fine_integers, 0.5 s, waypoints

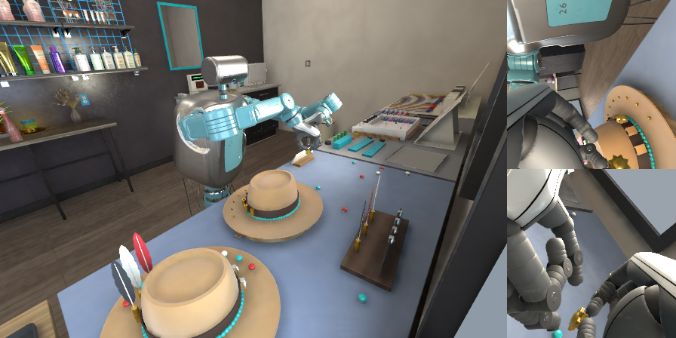R 558 -100 965, -2 7 -100, 98 18 0, 0, tips 18 35 107, 19 55 108, 6 45 63. L 545 -62 987, 20 -74 -64, 97 25 0, 21, tips 15 -22 124, 15 -72 125, 7 -43 74. Base. Camera 716 -978 1320, -38 81 -44, 92 40 -6
55840,-10013,96498,-19670,-23711,-704,0,1806,3539,10692,1907,5546,10802,636,4527,6261,54452,-6166,98657,14436,18735,-6732,2070,1468,-2180,12404,1539,-7154,12498,651,-4348,7375,0,0,0

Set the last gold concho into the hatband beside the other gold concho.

55837,-10063,96461,-19679,-23694,-710,0,1867,4197,10385,1976,5036,10492,638,4530,6253,55368,-8536,96318,14659,17861,-5704,2087,1482,-2163,12405,1535,-7158,12495,649,-4373,7330,9,1,0
